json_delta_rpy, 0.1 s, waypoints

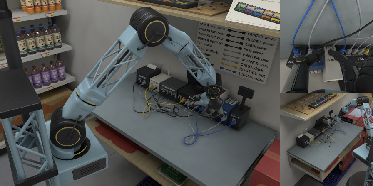R 837 -60 88, 42 25 -87, -32 94 12, 8, tips 0 -17 176, 30 126 155, 0 14 178, -30 127 155. Base. Camera -126 -818 851, 47 73 -49, 85 -53 2

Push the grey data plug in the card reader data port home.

{"arm": {"position": {"x": 16.2, "y": -63.7, "z": -4.0}, "rotation": {"roll": 2.4, "pitch": 0.9, "yaw": 0.6}, "grip": 0.06, "thumb": {"thumb_x": 0.0, "thumb_y": -0.2, "thumb_z": -0.2}, "middle": {"middle_x": 0.0, "middle_y": -0.7, "middle_z": -0.1}}, "base": {"forward": 0.1, "left": 0.0, "turn_left": 0.0}}
